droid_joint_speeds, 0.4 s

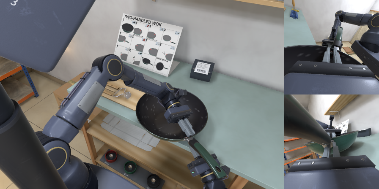R joints 74 81 43 115 61 47 7, 440 -138 65, 59 76 28, 81 -57 -15, 7. L joints -5 72 11 67 42 80 67, 458 -119 90, -54 -81 -22, -84 50 23, 10. Torso joints 525. Base. Camera -65 -205 746, 64 38 -67, 52 -86 0

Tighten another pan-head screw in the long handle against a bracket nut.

[0.00, 0.00, 0.00, 0.00, 0.00, 0.00, 0.00, 0.96, 0.07, 0.09, 0.20, -0.15, -0.28, 0.11, -1.04, 0.95, 0.000, 0.000, 0.000, 0.000]
